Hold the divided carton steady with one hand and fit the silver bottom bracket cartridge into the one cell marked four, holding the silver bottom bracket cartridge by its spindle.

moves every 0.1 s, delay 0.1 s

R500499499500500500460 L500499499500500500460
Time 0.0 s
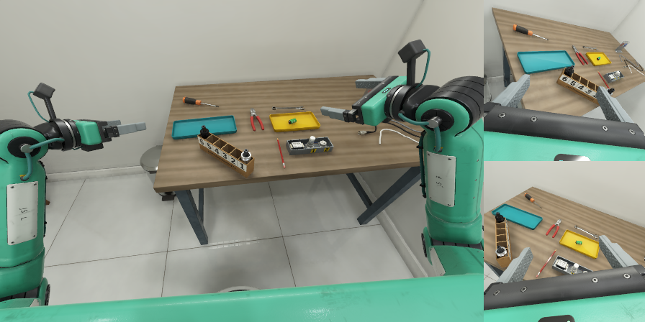C549 R563565361462540584579467552110e625621284 L423585356551540576586473456110e375633256

R496503498500499501460 L503501502500501501460
R489508498499496503460 L509504507500502503460
R478517497498493505464 L518509515499503505475
R468525496497490507500 L527514523498504507500
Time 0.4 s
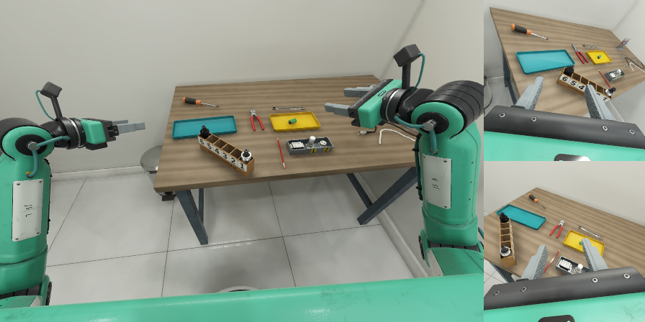C549 R558569361456539581577471556040e623624283 L427587359552543574586476454062e376632260

R461530495497488508500 L532517528498505508500
R459531494497487509500 L534518528498506509500
R459531493497486509500e475527484 L534518528499506510500e519496533
R459531493497486509500 L534518528499506510500
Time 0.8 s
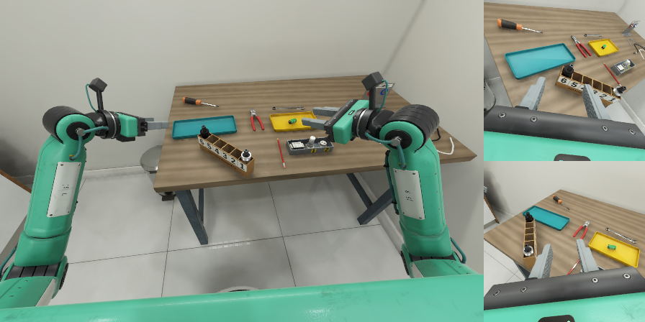C549 R542583359438536569569483571040e614635277 L440594371551552569584486448062e382630273

R459531493497486509500 L534518529498506509500
R459531493497487509500 L533518529498505509500
R461530493497487509500 L532517528498505509500
R465527494497488509500 L530516525499505508500
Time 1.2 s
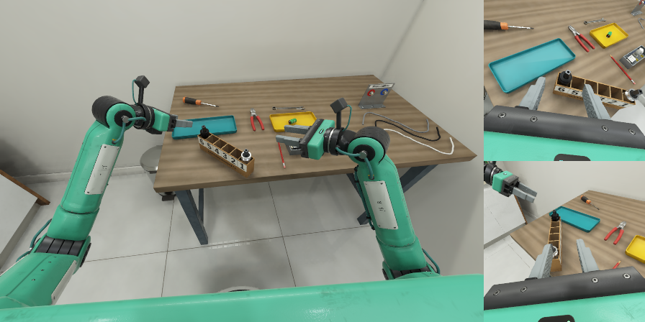C549 R525596357422530554555494583040e605643270 L454602384549560563581495442062e390627285

R472521495498490507500 L524512520499504506500
R482513496499494504500 L515508512499503504500
R490506497499497502500 L508503505500502503500
R496502497
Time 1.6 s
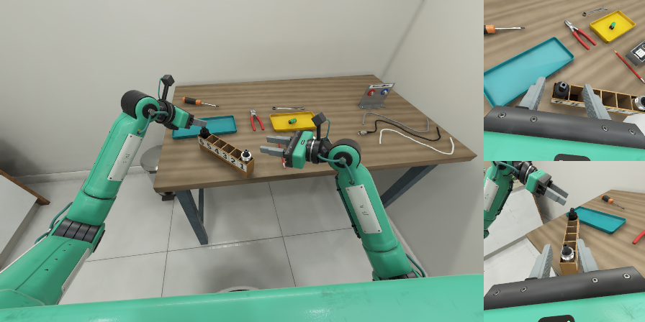C549 R516603355415526545547500588040e600646267 L461607390548564560578500438062e395624292

hold
hold
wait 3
L500498499
hold
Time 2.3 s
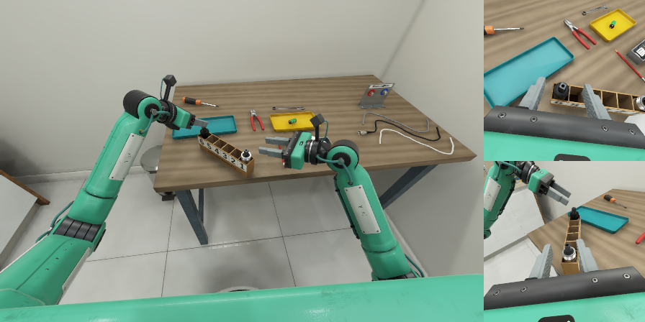C549 R516603355415526545547500588040e600646267 L461606390548564560578500438062e395624292

hold
L500500499
R495504502 L501507500
R489511505 L503516502e506508495
R482519509500499500500e483507501 L504527505e509512493
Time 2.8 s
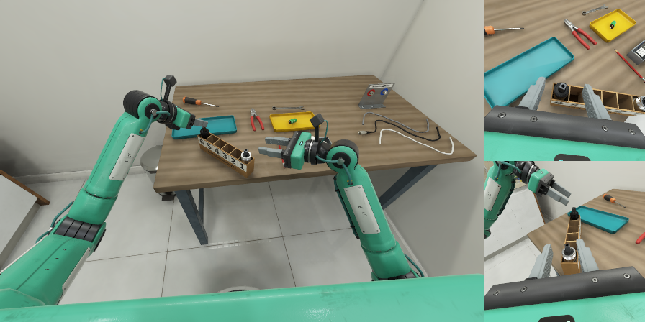C549 R515604356415526545547500588040e599647268 L461608390548564560578500438062e396625291

R478523512 L506534506
R476522513 L506535506
R478517511 L505530505
R483511507 L503521503
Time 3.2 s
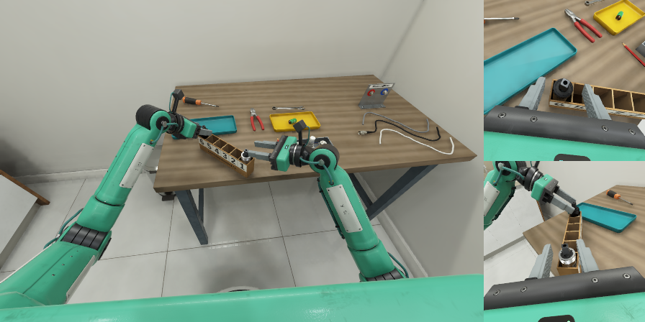C549 R506613361414526544546500589040e591649269 L464622393548564560578500438062e399630287

R490505504 L502512501
R495501502 L502505500
hold
hold
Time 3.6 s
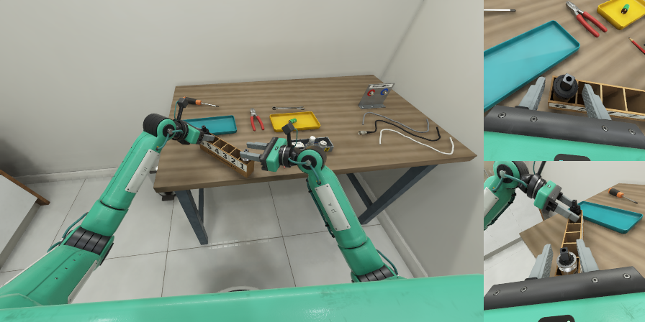C549 R502616363414526544546500589040e589650270 L465627394548564560578500438062e399631287

hold
R500499498500500500460 L500499499500500500477
hold
R500499498
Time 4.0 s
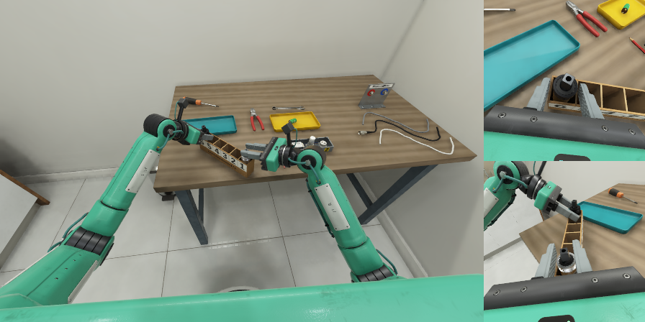C549 R502616363414526544546500589013e589650270 L465627394548564560578500438043e399631287

hold
hold
L500499499500500500494
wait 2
R500493499
R500485499
R500473499
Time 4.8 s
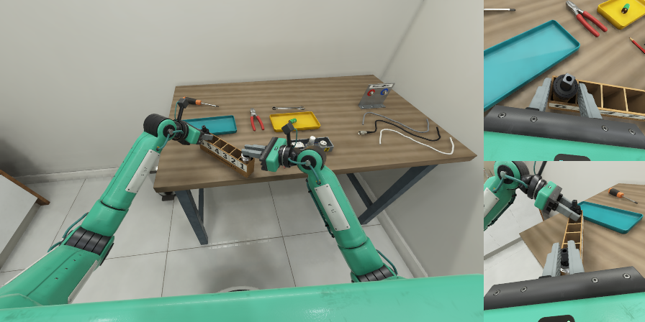C549 R502614363414526544546500589013e589649271 L465627394548564560578500438043e399631286

R500466499
R500461499e495491523
R498462501e492490525
R490468507e487490528
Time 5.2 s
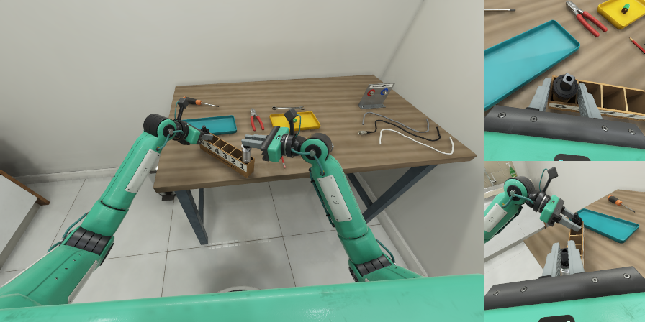C549 R501601363414526544546500589013e587646280 L465627394548564560578500438043e399631286

R482476514
R475486519
R473493521
R471497522
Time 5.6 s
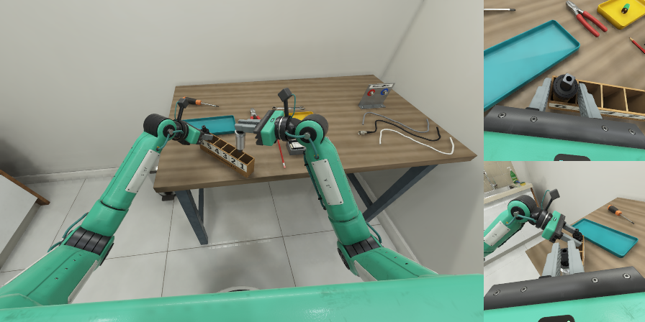C549 R493593369414526544546500589013e579641291 L465627394548564560578500438043e399631286

R471499522
R472504522
R475509520
R483516513e485501500
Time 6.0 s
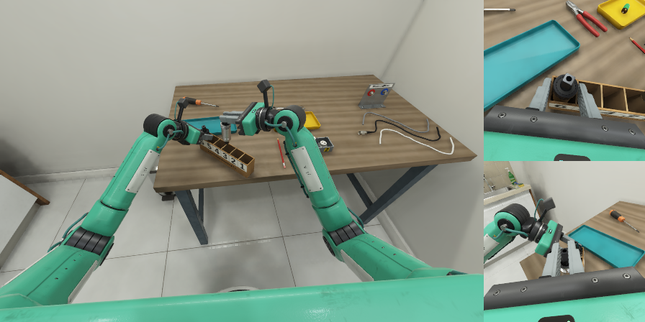C549 R482594379414526544546500589013e570638297 L465627394548564560578500438043e399631286

R491519506e491505494
R497517501
R500510500
R501505499
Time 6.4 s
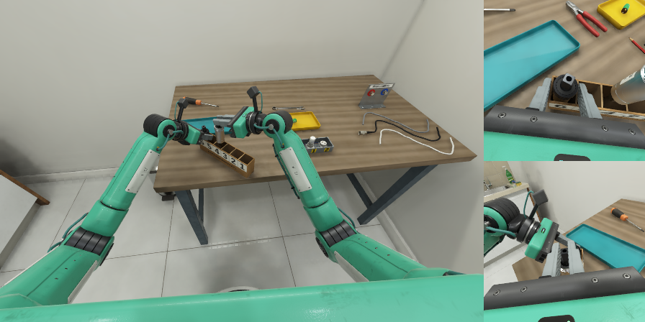C549 R478601382414526544546500589013e568640295 L465627394548564560578500438043e399631286

hold
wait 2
R500498498
R499499498
R499501498
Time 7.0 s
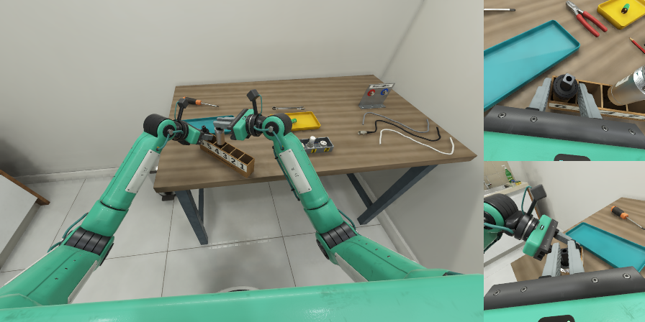C549 R478602382414526544546500589013e568641294 L465627394548564560578500438043e399631286

R500503498
R500504499
R500504499
R500503499
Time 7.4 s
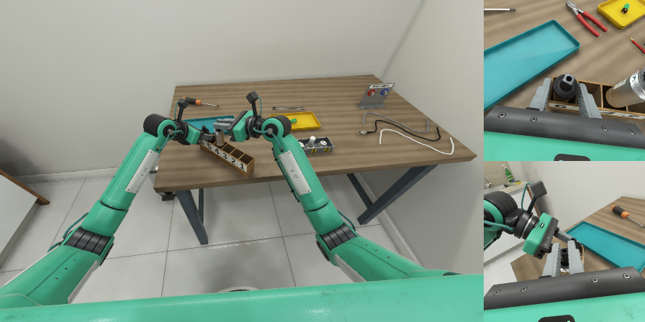C549 R477604382414526544546500589013e568641293 L465627394548564560578500438043e399631286

R501504499
R501504499
R501504499
R500504499
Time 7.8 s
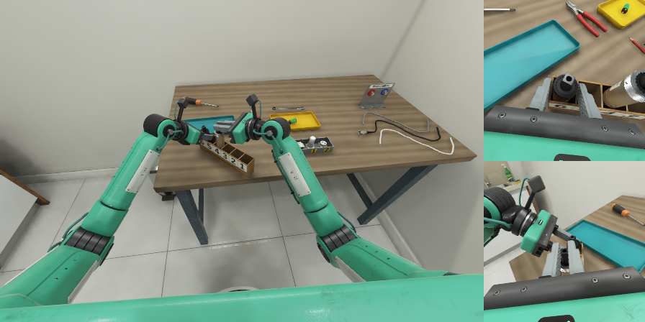C549 R477606382414526544546500589013e569642292 L465627394548564560578500438043e399631286

R500504499
R500504498
R501504498
R501504499
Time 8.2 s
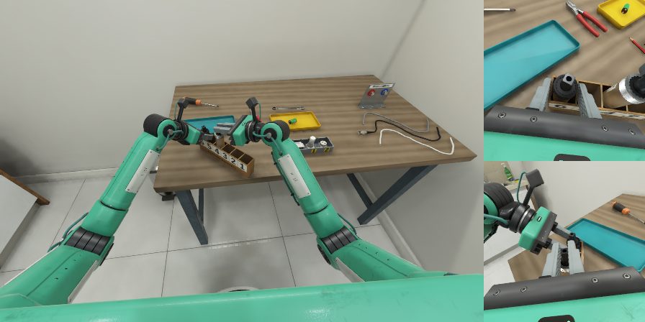C549 R477608382414526544546500589013e569643291 L465627394548564560578500438043e399631286

R501503499
R500503499
R500504499
R500504499
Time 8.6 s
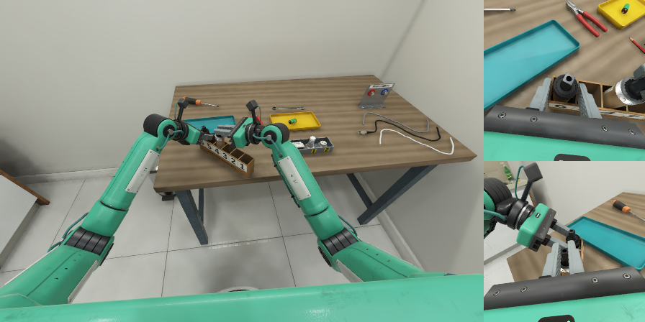C549 R477610382414526544546500589013e569643290 L465627394548564560578500438043e399631286

R501504499
R501504499
R500504499
R500504499
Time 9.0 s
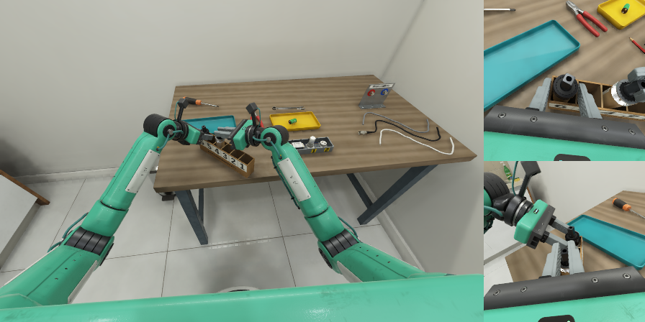C549 R477613382414526544546500589013e570644289 L465627394548564560578500438043e399631286

R500504499
R501504499
R501504498
R501502498
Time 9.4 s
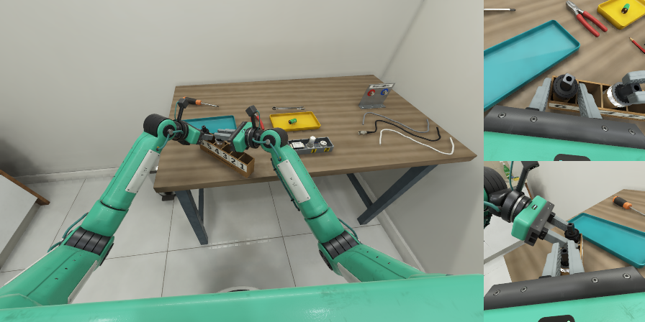C549 R477615382414526544546500589013e570644288 L465627394548564560578500438043e399631286

R500500499
hold
hold
R500499499501500500528
hold
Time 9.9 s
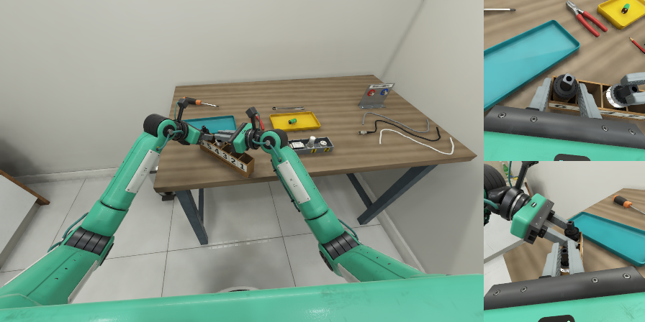C549 R477616382414526544546500589013e570645288 L465627394548564560578500438043e399631286

R501498499
R501498499
hold
hold
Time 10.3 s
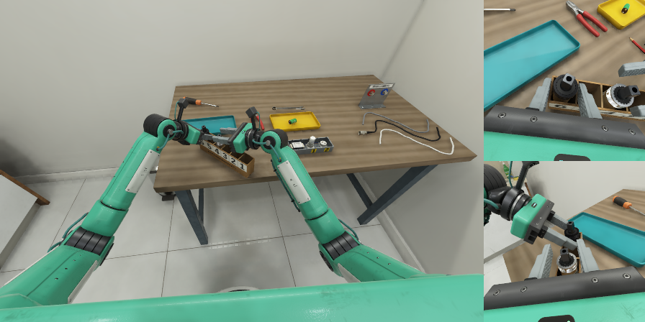C549 R477615382414526545546499589041e570645288 L465627394548564560578500438043e399631286

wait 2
R505497497 L500499499500500500519
R511493493 L500498499
R521487488e512502495 L498493496
R529481484 L494487491
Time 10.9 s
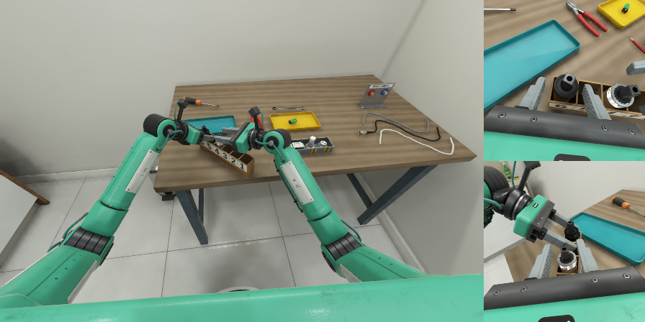C549 R482613379414526545546499589041e573645287 L464626394548564560578500438062e399631286

R532475483 L489476484
R531471484 L485467479
R527471485 L482460478
R522474487 L483458479e486489502
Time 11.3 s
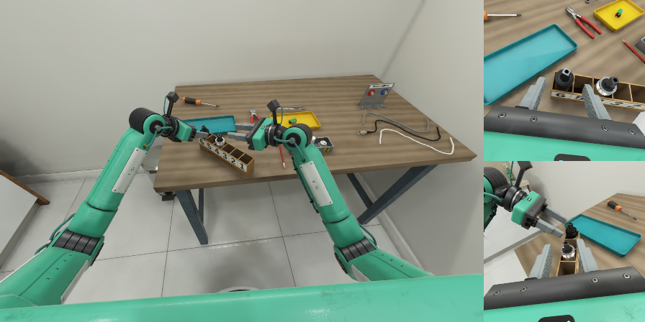C549 R494602373414526545546499589041e582644286 L458614386548564560578500438062e392628285

R515481492 L486459482
R509487495 L489465484
R504494497 L492474489
L495484493
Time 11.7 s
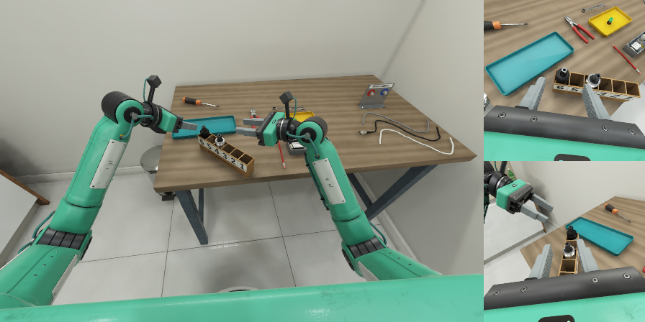C549 R499597371414526545546500589041e586642287 L453600380547564560578500438062e388624287

L498492496
hold
hold
hold
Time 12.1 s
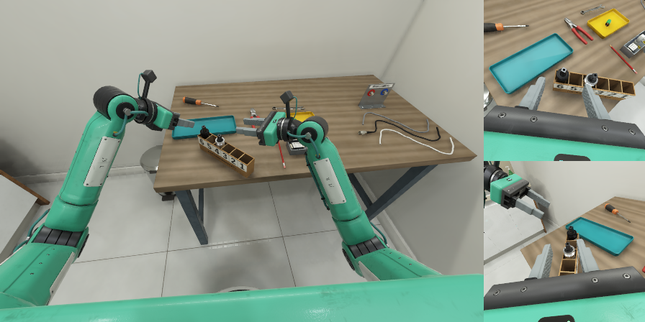C549 R499597371414526545546500589041e586642287 L453599379548564560578500438062e387623287

hold
hold
hold
hold
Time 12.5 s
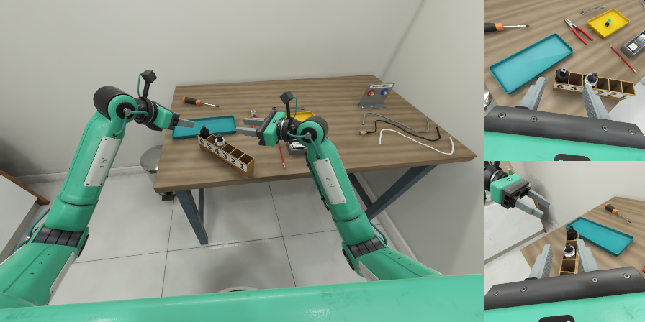C549 R499597371414526545546500589041e586642287 L453599379548564560578500438062e387623287

hold
hold
hold
hold
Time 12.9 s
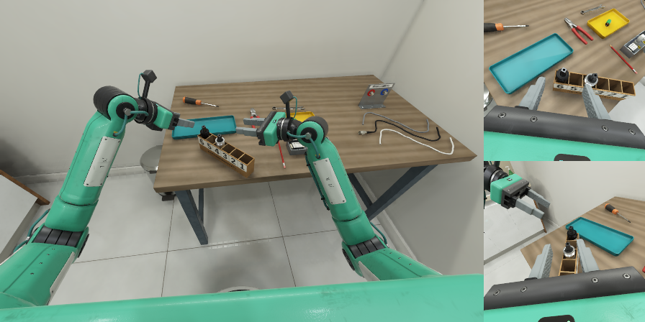C549 R499597371414526545546500589041e586642287 L453599379548564560578500438062e387623287

done
